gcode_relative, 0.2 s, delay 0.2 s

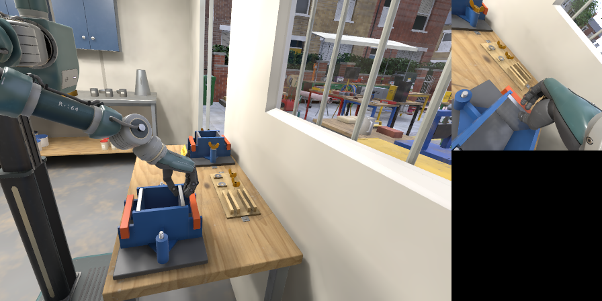R 464 -344 133, 9 -2 -100, 96 28 8, 11, tips 16 29 124, 22 57 126, 5 54 126, -13 51 121, -26 51 109. Base. Camera 436 -885 478, 24 89 -38, 97 -24 6

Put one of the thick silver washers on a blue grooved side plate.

G91 G1 X0.3 Y-0.3 Z0.7 A0.0 B0.0 C0.0 S33.1
M100 (thumb) 0.2 2.9 0.4
M100 (ring) -0.4 2.4 0.2
M100 (little) 0.0 2.3 0.0
